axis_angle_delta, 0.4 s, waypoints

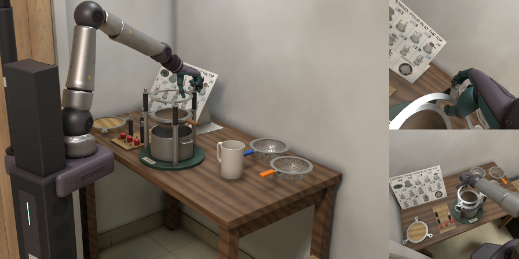R 622 -58 261, 17 -7 -98, 95 -26 18, 57, tips 14 11 124, 24 82 126, 6 82 125, -10 40 66, -21 39 60. Base. Camera -1103 -1334 937, 75 55 -36, 59 -81 1

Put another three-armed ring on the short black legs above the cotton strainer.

position: 0.0 -0.1 1.8; rotation: -0.19 -0.73 -0.65 0.8; gripper: 5.7; thumb: 0.0 0.0 0.0; index: 0.0 0.0 0.0; middle: 0.1 0.0 0.0; ring: 0.0 0.0 0.0; little: 0.0 0.0 0.0
base: 0.0 0.0 0.0
